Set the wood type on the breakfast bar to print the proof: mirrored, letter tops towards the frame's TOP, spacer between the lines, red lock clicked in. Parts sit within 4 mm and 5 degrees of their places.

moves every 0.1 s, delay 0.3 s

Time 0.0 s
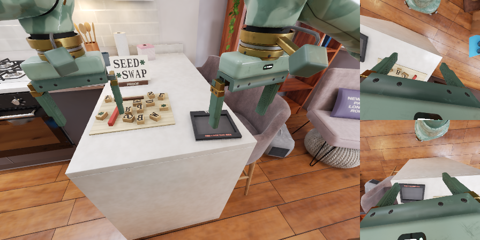C539 R532546310500600501407500464110e599518312 L452549314500600501407500463110e404504260 E479539

hold
R500500499 L500499499 B501500498
B503501493
L500500500 B506502486
B509502479
B511502472
B514503466
R501499500 B516504461
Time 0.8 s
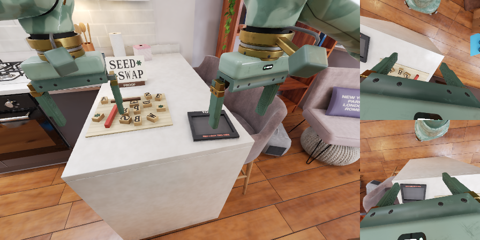C539 R532546310500600501407500464110e599518312 L452549314500600501407500464110e404504259 E479539

B519504456
B521504451
B522505447
B523505443
B525505441
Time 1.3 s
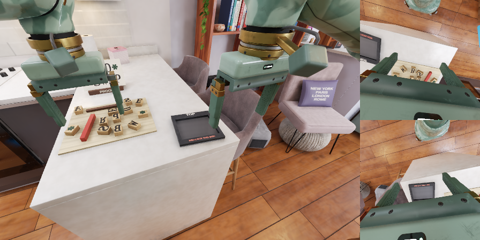C539 R532546310500600501407500464110e598518313 L452549314500600501407500464110e404504258 E479539

B526505440
B526505439
B525505438
B525505439
B525505441
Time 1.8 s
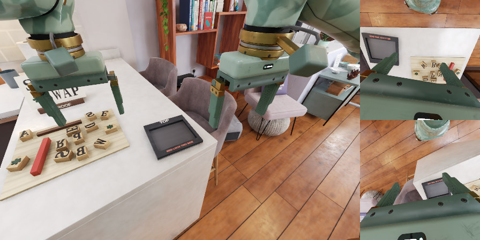C539 R532546310500600501407500464110e599518312 L452549314500600501407500464110e404504260 E479539

B524505443
B523505446
B521504449
B519504454
B517504459
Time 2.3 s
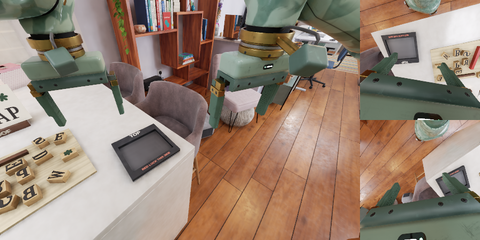C539 R532546310500600500407500464110e599518312 L452549314500600500407500464110e404504260 E479539

B515503465
B512502471
B509502478
B506502484
B504501491
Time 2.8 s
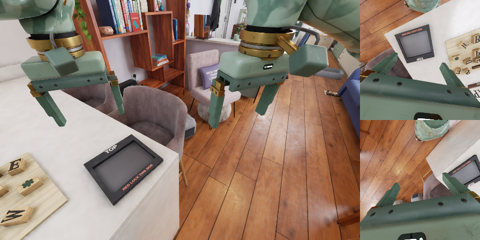C539 R532546310500600500407500464110e599518311 L452549314500600500407500464110e404504260 E479539

hold
hold
hold
hold
E513500
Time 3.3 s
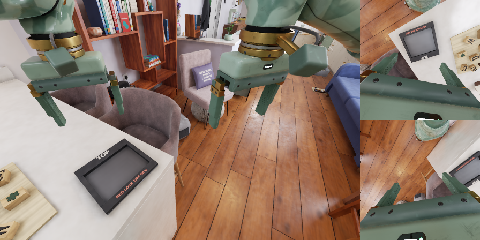C539 R532546310500600500407500464110e599518312 L452549314500600501407500464110e404504260 E479539

E538500
E572500
E603500
E624501
E633501
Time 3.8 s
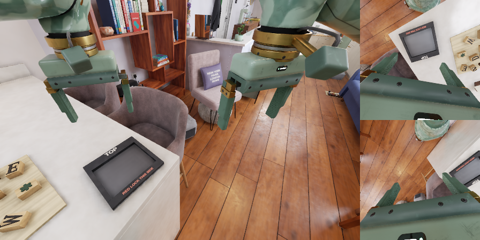C539 R539546307500600501404500473110e606518302 L460549318500600501404500472110e407504269 E484539

E627501
E607500
E575500
hold
hold
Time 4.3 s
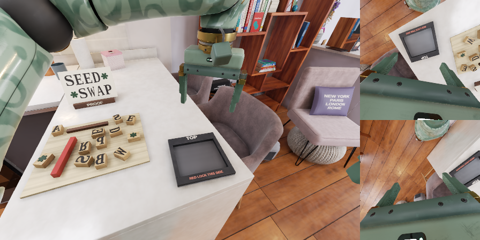C539 R579546267500600500407500538110e629518222 L524549325500600500407500537110e452504319 E522539

hold
hold
hold
hold
hold
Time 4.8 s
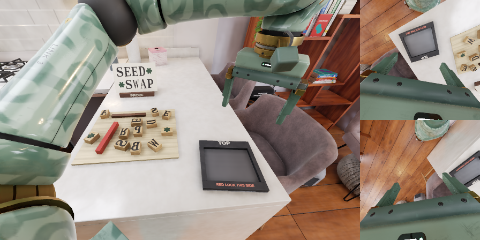C539 R585546251501600500417500555110e625518197 L542549319500600500416500555110e471504326 E534539

L491506507500499500460
L480513515500497500460
L469521523500493500460
L462527530500489500483
L458529533500486500500
L457531533500484501500
L457531533500482501500
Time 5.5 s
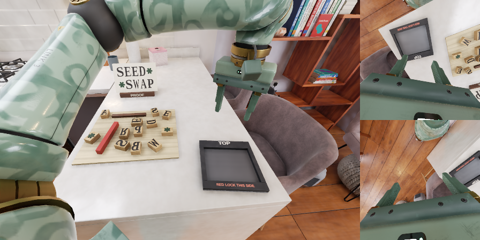C539 R585546251500600500417500555110e625518197 L532556327501600501412500548054e462507330 E534539

L457532534500482500500
L457533534500483500500
L458533533500483501500
L461534530500485501500
L466533526500488500500
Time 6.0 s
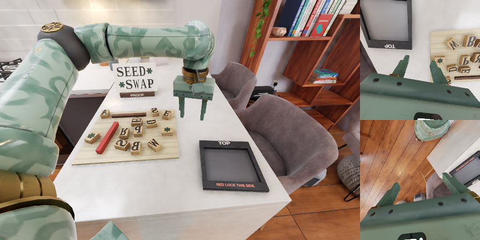C539 R585546251500600500417500555110e626518197 L506576348501600500401501515054e434521335 E534539

L476529519501493500500
L486522511
L495512504
L499503500500500500500
hold
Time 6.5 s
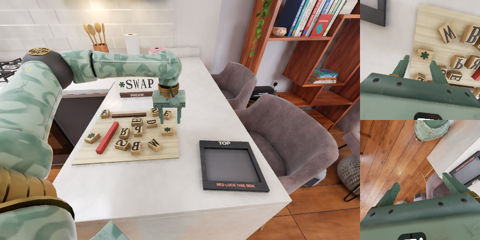C539 R585546251501600500417500555110e626518197 L490593360500600500400500496054e423531334 E534539

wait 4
L501499499
hold
hold
hold
L494502499500499500500
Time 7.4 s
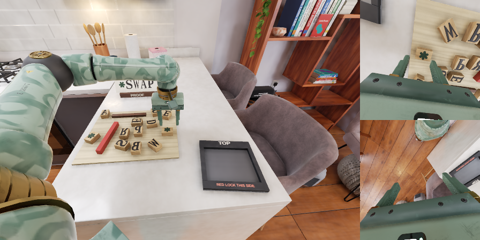C539 R585546251501600500417500555110e625518197 L490594360500600500400500496054e423532334 E534539

L489505498
L490507498500499500500
L493508499
hold
L499502500
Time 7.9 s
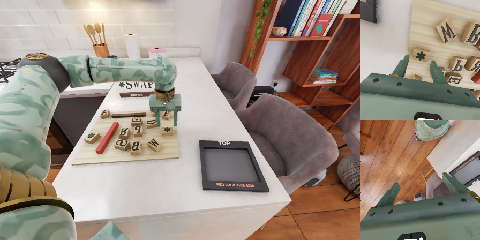C539 R585546251501600500417500555110e626518197 L487596360500600500400500495054e420533333 E534539

hold
hold
L501505499
L501511499
L501513499
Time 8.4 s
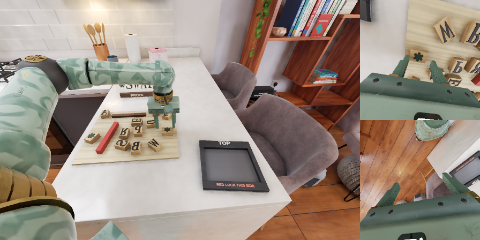C539 R585546251501600500417500555110e625518197 L486597360500600500400500495054e420534333 E534539

L500513499
L500511500
L500508500
L500505499
hold
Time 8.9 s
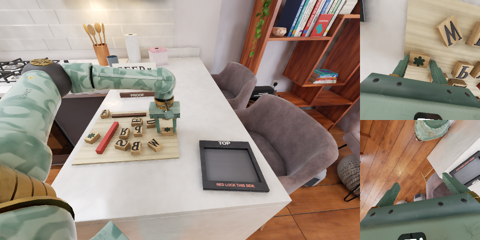C539 R585546251501600500417500555110e625518197 L487603359500600500400500495054e420536333 E534539

hold
L499500499500500500460
L499500499500500501460
L500500500500500501460
L500500500500500500490
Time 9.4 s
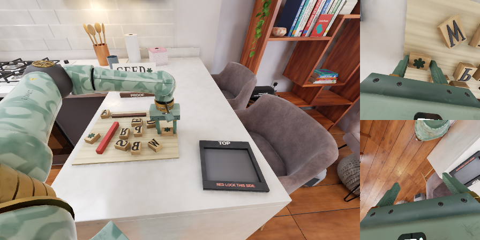C539 R585546251501600500417500555110e625518197 L487605359500600500400500495045e420537333 E534539

L500494500500500500490
L501483499500500500490
L506469495500505500500
L514459489500513500500
L524463483499525500500
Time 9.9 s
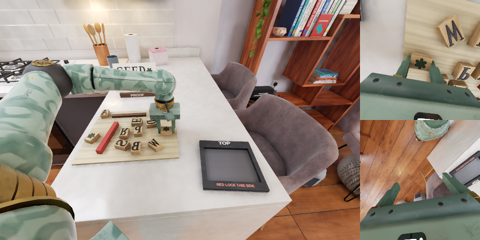C539 R585546251501600500417500555110e625518197 L487602359500600500400500495045e420535333 E534539

L532479477499538500500
L536494474500546500500
L535502474500548500500
L534505475499548500500
L534507475499548499500
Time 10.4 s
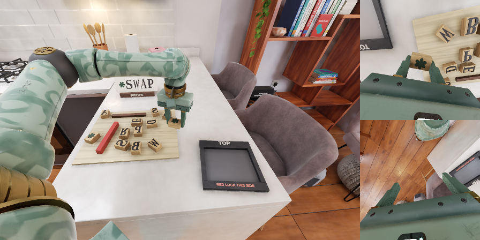C539 R585546251501600500417500555110e625518197 L501588349500600500413499549045e430530336 E534539

L535509475500546499500
L534511475500544499500
L529513479500534500500
L521514485500520500500
L512511491500509499500
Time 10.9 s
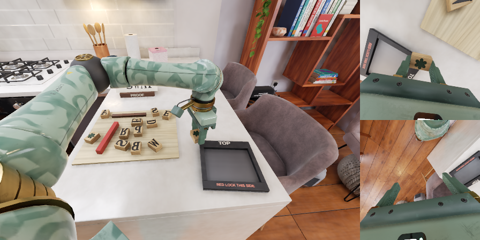C539 R585546251501600500417500555110e625518197 L518591337500600500476500597045e444534339 E534539

L504505496
hold
hold
hold
hold
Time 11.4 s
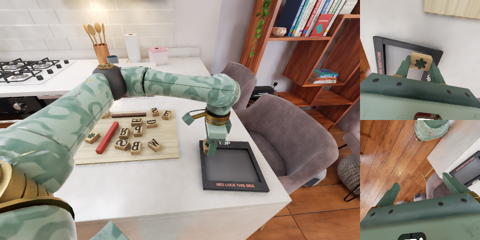C539 R585546251501600500417500555110e625518197 L527597331500600500504500600045e455540339 E534539

hold
L498499500
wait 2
L500500500
hold
L500499500
L500494500500500497500
L500489500500500494500
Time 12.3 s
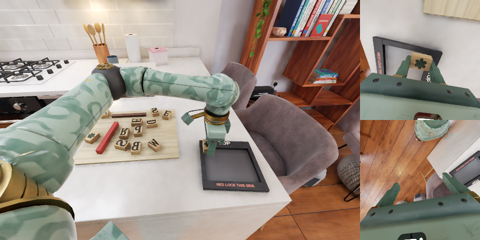C539 R585546251500600500417500555110e625518197 L526597332500600500503500600045e454540339 E534539

L500492500500500495500
L500498500
L500507499
L500514499
L500514499
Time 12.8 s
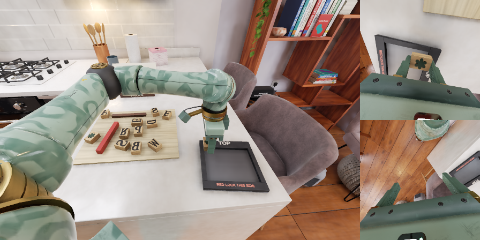C539 R585546251501600500417500555110e626518197 L527594332506600500503499600045e451540339 E534539

L499510500
L497507502
L496505503
L498502502
hold
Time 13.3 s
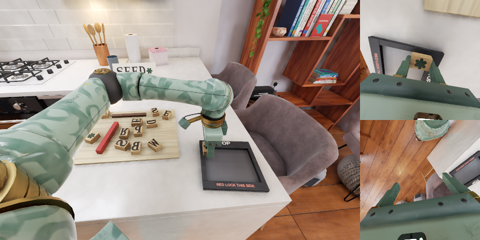C539 R585546251500600500417500555110e625518197 L526600332506600500503499600045e451544339 E534539

hold
hold
L499499500500500500510
L499499500500500500509
hold
hold
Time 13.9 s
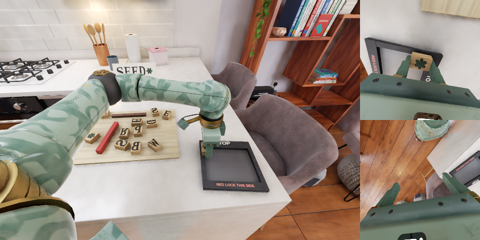C539 R585546251501600500417500555110e625518197 L525601333506600500503499600050e450544339 E534539

L498495501
L494486504
L483480511500505500500
L469482520500513500500
L459487527501522501500
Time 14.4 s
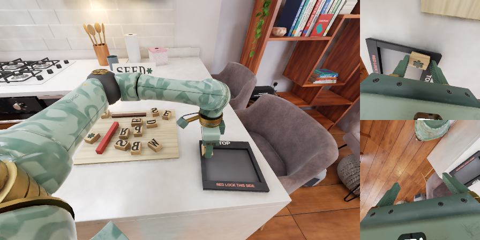C539 R585546251500600500417500555110e625518197 L524598334506600500503499600054e449542339 E534539

L454493531502530502500
L452498532502536502500
L451500532501538502500
L451501532501539502500
L452502532501539502500
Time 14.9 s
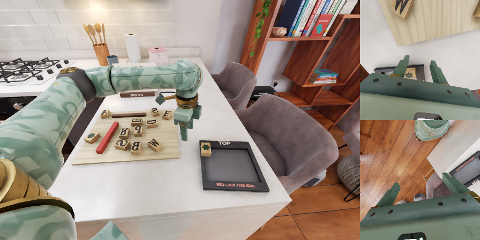C539 R585546251500600500417500555110e625518197 L505592347505600500541498591054e433542337 E534539

L454503531501536502500
L456504529501532502500
L463505524501524501500
L474505517501515501500
L485504510500507501500
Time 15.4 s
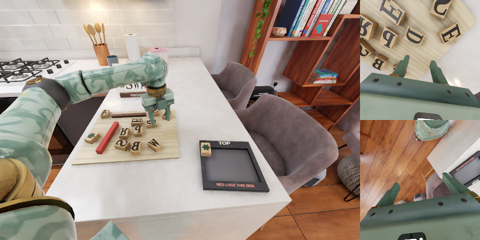C539 R585546251500600500417500555110e625518197 L478593364501600500591499542054e415546331 E534539

hold
hold
hold
hold
L500500500
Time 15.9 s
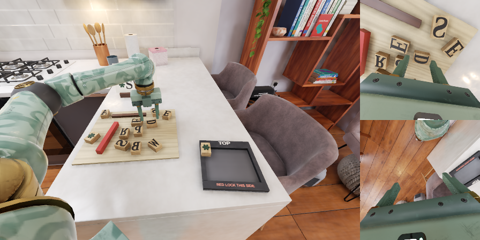C539 R585546251500600500417500555110e625518197 L468595371500600499597500523054e410547328 E534539

L500501499
L501506498
L502511496
L503513496
L502513498
L501511499
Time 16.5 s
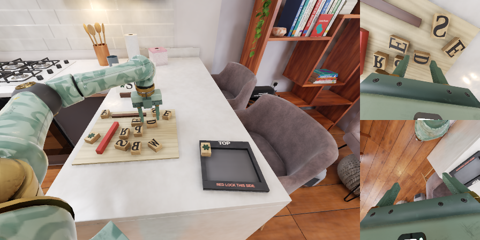C539 R585546251501600500417500555110e625518197 L469598370500600500597500523054e410548328 E534539

L500509499
L500505499
hold
hold
hold
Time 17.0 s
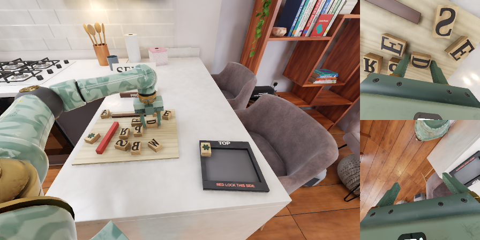C539 R585546251501600500417500555110e625518197 L470604369500600500597500523054e410550328 E534539

L499499500501499500460
L499500500501499500460
L500500500500500500460
L500500499499500500490
L500498499500500500490
L501488499500500500490
L504476498500501500500
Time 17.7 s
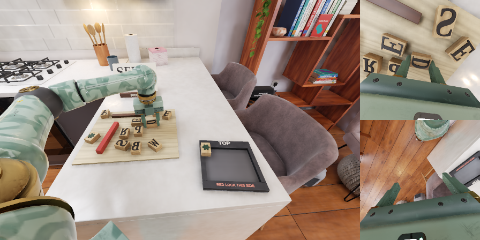C539 R585546251501600500417500555110e625518197 L470604369500600500597500524045e410550328 E534539

L514467492500507500500
L525463485500515500500
L537472478500527500500
L546486473500538500500
L550496471499543500500
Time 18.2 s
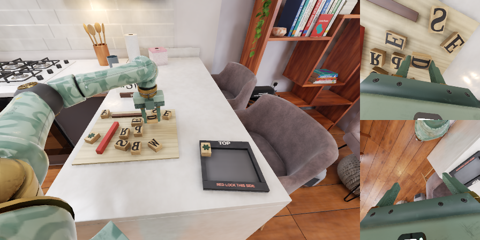C539 R585546251501600500417500555110e626518197 L473595368500600500598500520045e412547329 E534539

L551502470499545499500
L550505469500546499500
L549506470500547499500
L550507471500546499500
L550508471500545500500
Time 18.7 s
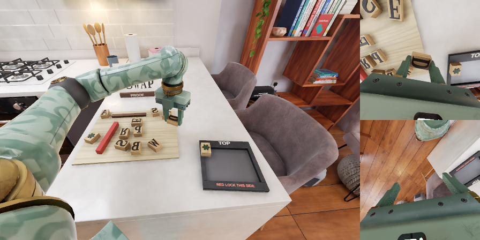C539 R585546251501600500417500555110e625518197 L500588352500600500582500443045e434549337 E534539

L547507471500541500500
L543508474500534499500
L532508480500522499500
L521508487500511499500
L510505494
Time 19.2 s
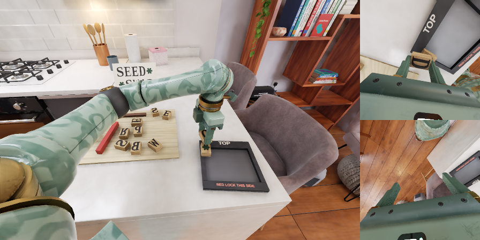C539 R585546251501600500417500555110e625518197 L527592336499600500513500401045e460557337 E534539

hold
hold
L499501500500500500500
L499504500
L499510499
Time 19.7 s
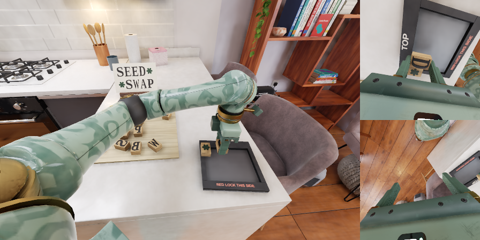C539 R585546251501600500417500555110e625518197 L535595331500600501497501400045e466560335 E534539

L499514499e500515496
L500513500
L500511500
L498507502
L496504503
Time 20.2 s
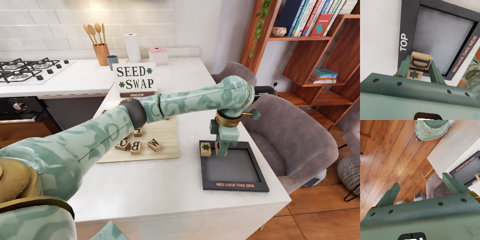C539 R585546251501600500417500555110e625518197 L535599331500600500497500400045e465564334 E534539

L497502502
hold
hold
hold
L499500501500500500510
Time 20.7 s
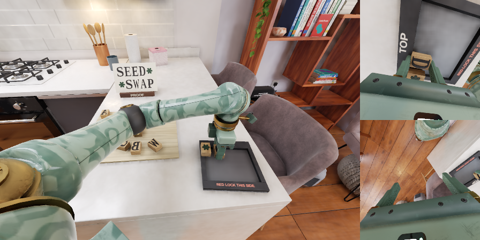C539 R585546251501600500417500555110e625518197 L534603332500600500497500400045e464567333 E534539

L499500501500500500509
hold
hold
L498494500
L494482502
L481474509500494500500
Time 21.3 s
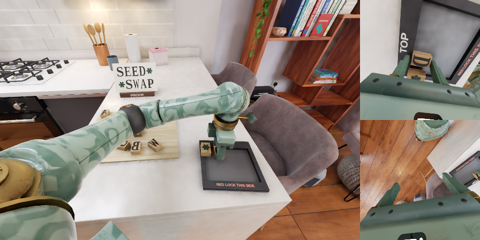C539 R585546251501600500417500555110e625518197 L534603332500600500497500400053e464567333 E534539

L464474517500485500500
L451481523500476500500
L444489527499469500500
L442495528499464501500
L441499528500461501500
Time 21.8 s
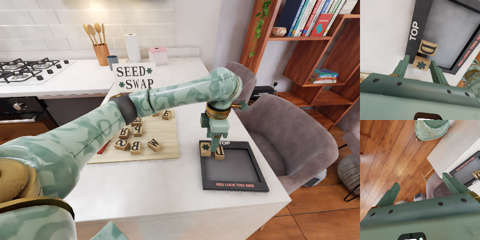C539 R585546251500600500417500555110e625518197 L523592338501600501512501401054e450557338 E534539

L441502528500460501500
L441503528500459500500
L442503528500459500500
L442503528500461501500
L444504527500463501500
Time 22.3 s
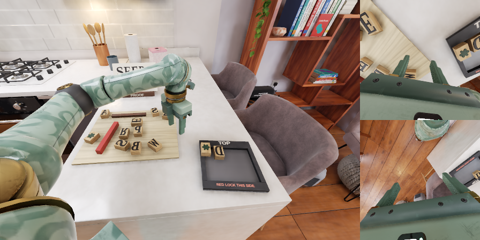C539 R585546251500600500417500555110e625518197 L494591352500600500569500428054e425551334 E534539

L446505526500467501500
L454505522500475501500
L467505515500485500500
L480505509500494500500
hold
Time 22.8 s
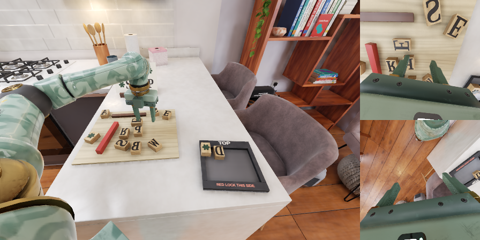C539 R585546251500600500417500555110e625518197 L463593367500600500600500493054e404547324 E534539

L499500500501500501500
hold
hold
L499506500500499500500
L499512500
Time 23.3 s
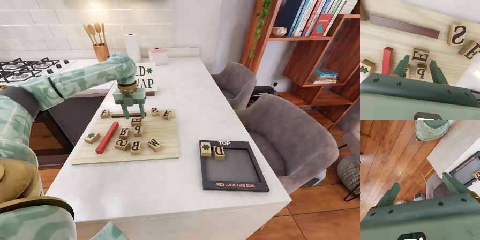C539 R585546251501600500417500555110e625518197 L453595371500600500600500507054e401547321 E534539

L499514500
L500514500
L500512500
L500509500
hold
